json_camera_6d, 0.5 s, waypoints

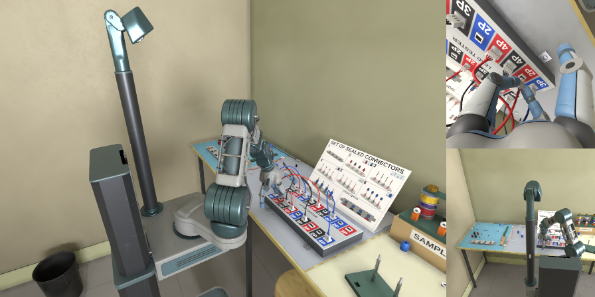R 257 204 1113, 41 76 50, -41 -34 85, 8, tips 0 -13 157, 98 0 155, 0 14 157, -97 0 156. Base. Camera 731, -5 -91 -40
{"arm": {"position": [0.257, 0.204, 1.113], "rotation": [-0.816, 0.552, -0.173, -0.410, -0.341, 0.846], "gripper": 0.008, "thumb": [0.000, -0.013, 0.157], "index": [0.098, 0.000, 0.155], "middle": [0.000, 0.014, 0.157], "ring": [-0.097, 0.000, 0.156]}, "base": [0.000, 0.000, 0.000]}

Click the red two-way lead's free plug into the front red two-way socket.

{"arm": {"position": [0.260, 0.204, 1.115], "rotation": [-0.810, 0.562, -0.167, -0.414, -0.348, 0.841], "gripper": 0.000, "thumb": [0.000, -0.008, 0.154], "index": [0.098, 0.000, 0.155], "middle": [0.000, 0.005, 0.153], "ring": [-0.098, 0.000, 0.156]}, "base": [0.000, 0.000, 0.000]}
